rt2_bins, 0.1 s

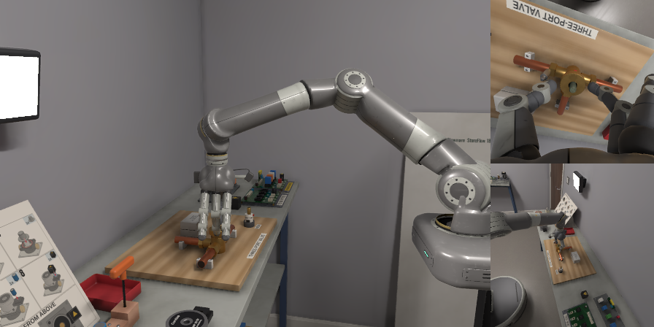R 702 -27 967, 0 0 -100, -15 99 0, 58, tips 0 -41 175, 30 125 157, 0 40 178, -30 125 157. Base. Camera 443 1036 1379, 16 -96 -21, -99 -16 -1

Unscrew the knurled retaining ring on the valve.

0 128 128 128 128 128 128 159 128 129 128 128 128 128 128 126 128 128 128 128 128 128 128
